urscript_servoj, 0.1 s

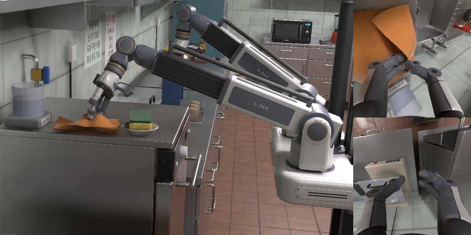R joints 12 122 119 1 -115 -97, 530 -265 1253, 12 -1 -99, 8 100 0, 28, tips 0 -23 146, 12 22 147, -12 22 147. L joints -2 108 199 -35 -87 -99, 717 288 1218, 32 57 -76, -1 80 59, 0, tips 0 -9 140, 12 -15 144, -12 -17 145. Torso joints 704. Camera 293 1806 1632, 11 -96 -25, -99 -12 4
servoj([0.2064, 2.1231, 0.119, 0.0215, -2.0023, -1.6853]) # right
rq_move(199) # right
set_thumb([0.000, -0.023, 0.146]) # right
set_index([0.012, 0.022, 0.147]) # right
set_middle([-0.012, 0.022, 0.147]) # right
servoj([-0.0335, 1.8843, 0.199, -0.6144, -1.5212, -1.7225]) # left
rq_move(255) # left
set_thumb([0.000, -0.009, 0.140]) # left
set_index([0.012, -0.015, 0.144]) # left
set_middle([-0.012, -0.017, 0.145]) # left
set_torso([0.704])

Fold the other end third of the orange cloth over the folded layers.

set_thumb([0.000, -0.024, 0.146]) # right
set_index([0.012, 0.021, 0.147]) # right
servoj([-0.0375, 1.8849, 0.197, -0.6180, -1.5164, -1.7270]) # left
set_thumb([0.000, -0.023, 0.130]) # left
set_index([0.012, -0.005, 0.140]) # left
set_middle([-0.012, 0.001, 0.138]) # left
